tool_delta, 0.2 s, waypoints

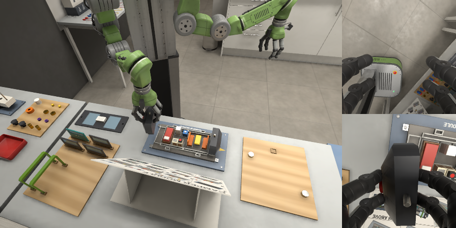R -132 594 522, -1 100 -1, 100 1 -9, 37, tips 19 -26 146, 18 27 146, -18 26 146, -18 -26 146. L 499 576 939, 0 100 0, 28 0 -96, 69, tips 18 43 147, 18 -42 146, -18 -42 147, -18 42 146. Base. Camera 776, -5 74 67, 100 6 0

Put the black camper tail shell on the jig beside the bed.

R514520539499501517485t500523492i500468487m500468487r500532487 L500500500500500500501t500500500i500500500m500500500r500500500 B500500500
